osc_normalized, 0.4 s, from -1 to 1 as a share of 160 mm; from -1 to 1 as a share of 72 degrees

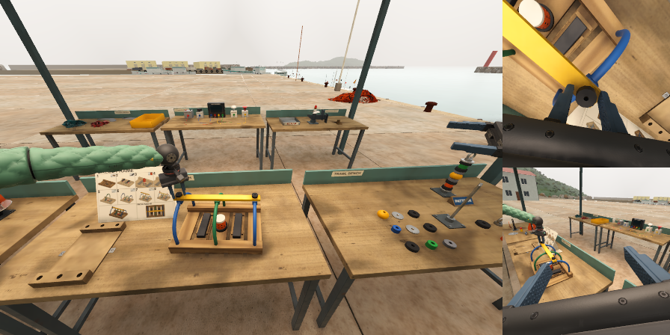R 585 -656 578, 63 77 -7, 76 -60 26, 110. L 783 287 239, 0 0 -100, -45 89 0, 38. Base. Head -4 31. Camera 151 -10 756, 85 -6 -52, -7 -100 0

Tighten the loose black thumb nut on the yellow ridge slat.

[0.000, 0.000, 0.000, 0.000, 0.000, 0.000, -1.00, 0.001, 0.001, 0.006, 0.001, 0.000, 0.656, 0.32, 0.000, 0.000, 0.000, 0.000, 0.000]
